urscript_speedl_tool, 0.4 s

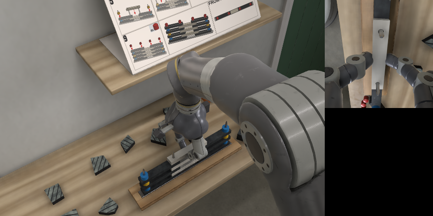R 26 744 559, -1 100 2, -55 -2 84, 15, tips 0 -20 175, 30 95 176, 0 18 178, -30 95 176. Base. Camera 847, -4 72 70, 100 6 0

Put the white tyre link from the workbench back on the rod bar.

speedl(in_tool([0.000, 0.000, -0.004, 0.00, 0.00, 0.00]), a=5)
rq_move(213)
set_thumb([0.000, -0.033, 0.008])
set_index([0.000, 0.004, 0.000])
set_middle([0.000, 0.046, 0.014])
set_ring([0.000, 0.000, 0.000])
set_base([0.000, 0.000, 0.000])
